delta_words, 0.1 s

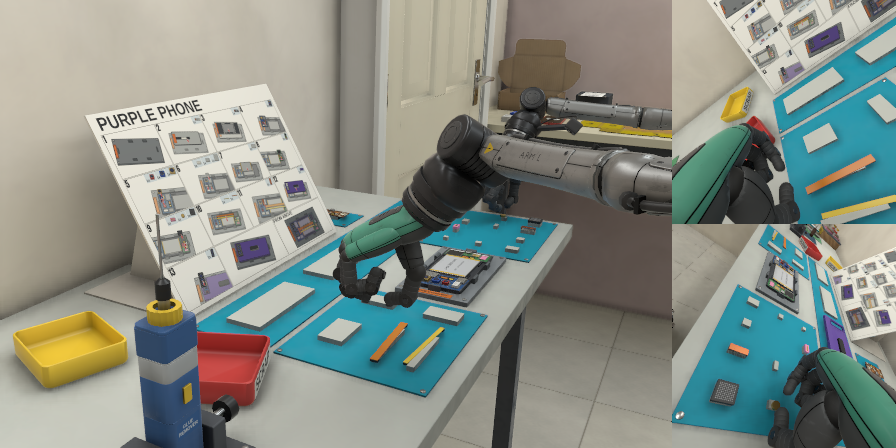R 327 392 1272, 0 100 0, -72 0 -70, 7, tips 17 31 106, 18 63 108, 6 43 74, -10 40 66, -22 39 60. L 50 337 714, 0 100 0, 94 0 -35, 6, tips 18 -32 106, 18 -62 108, 7 -44 74, -10 -40 66, -21 -39 60. Base. Camera 1263, 0 31 95, 100 -1 0

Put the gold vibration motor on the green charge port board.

R down 3 near 1 close 1t500500500i500500500m500500501r500500500l500500500 L right 0 open 1t500500500i500500500m500501500r500500500l500500500 B500500500
